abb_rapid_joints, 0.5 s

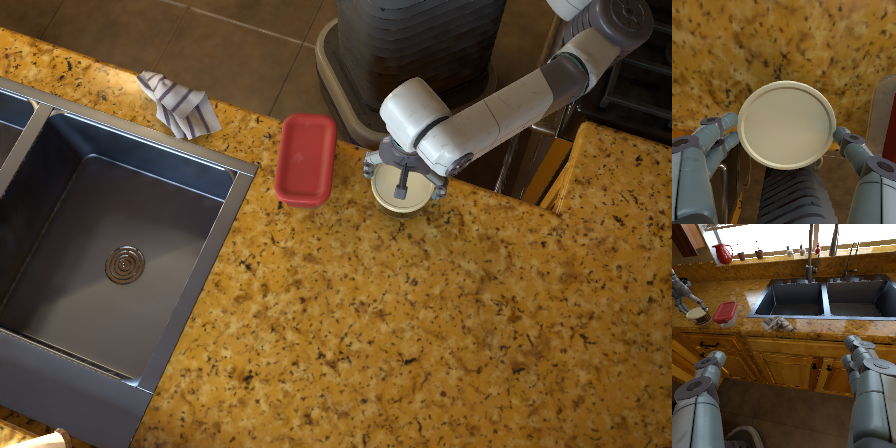R joints 56 48 -32 122 -100 61 -87, 500 -39 263, 47 76 -46, 83 -55 -6, 126, tips 0 -75 146, 12 74 147, -12 74 147. L joints -42 67 63 98 -103 104 -51, 344 627 69, 0 -1 -100, 78 -63 0, 103, tips 0 63 145, 12 -57 146, -12 -57 146. Torso joints 254. Camera 600 1027 1151, -10 -33 -94, -92 40 -4
T_ROB_R: MoveAbsJ [56.1,47.9,-32.1,122.3,-100.2,61.0,-87.0], vmax, fine, tool0;
T_ROB_R: g_MoveTo 126.1;
T_ROB_R: Set_thumb [0.0,-74.9,145.6];
T_ROB_R: Set_index [11.5,73.6,146.7];
T_ROB_R: Set_middle [-11.5,73.6,146.7];
T_ROB_L: MoveAbsJ [-41.7,67.3,63.2,98.2,-103.1,104.1,-51.3], vmax, fine, tool0;
T_ROB_L: g_MoveTo 102.8;
T_ROB_L: Set_thumb [0.0,62.9,145.2];
T_ROB_L: Set_index [11.5,-57.0,146.1];
T_ROB_L: Set_middle [-11.5,-57.0,146.1];
Set_torso [253.9];

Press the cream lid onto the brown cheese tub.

T_ROB_R: MoveAbsJ [56.2,47.7,-32.2,122.2,-100.3,61.0,-87.0], vmax, fine, tool0;
T_ROB_L: MoveAbsJ [-41.9,67.2,62.0,97.9,-103.5,102.8,-51.5], vmax, fine, tool0;
T_ROB_L: g_MoveTo 87.3;
T_ROB_L: Set_thumb [0.0,30.8,145.2];
T_ROB_L: Set_index [11.5,-32.0,146.1];
T_ROB_L: Set_middle [-11.5,-31.5,146.1];
